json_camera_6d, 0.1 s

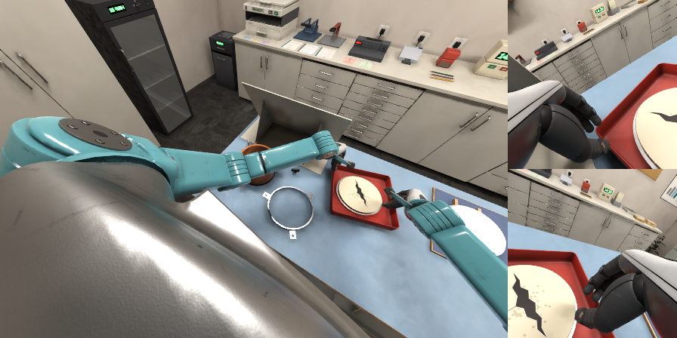R 469 114 584, -7 31 95, 88 -43 20, 22, tips 15 28 124, 21 65 125, 4 65 125. L 329 -16 674, 28 63 72, -58 71 -40, 22, tips 15 -28 125, 21 -65 125, 4 -65 126. Base. Camera 614, 0 -57 -82
{"right": {"position": [0.469, 0.114, 0.584], "rotation": [-0.474, -0.846, 0.242, 0.878, -0.434, 0.204], "gripper": 0.022, "thumb": [0.015, 0.028, 0.124], "index": [0.021, 0.065, 0.125], "middle": [0.004, 0.065, 0.125]}, "left": {"position": [0.329, -0.016, 0.674], "rotation": [0.765, 0.309, -0.565, -0.579, 0.713, -0.396], "gripper": 0.022, "thumb": [0.015, -0.028, 0.125], "index": [0.021, -0.065, 0.125], "middle": [0.004, -0.065, 0.126]}, "base": [0.000, 0.000, 0.000]}

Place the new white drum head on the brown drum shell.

{"right": {"position": [0.475, 0.093, 0.594], "rotation": [-0.556, -0.810, 0.186, 0.824, -0.509, 0.248], "gripper": 0.022, "thumb": [0.016, 0.028, 0.125], "index": [0.021, 0.065, 0.125], "middle": [0.004, 0.066, 0.125]}, "left": {"position": [0.319, -0.025, 0.676], "rotation": [0.816, 0.228, -0.531, -0.490, 0.760, -0.426], "gripper": 0.022, "thumb": [0.015, -0.029, 0.125], "index": [0.021, -0.065, 0.126], "middle": [0.004, -0.065, 0.125]}, "base": [0.000, 0.000, 0.000]}
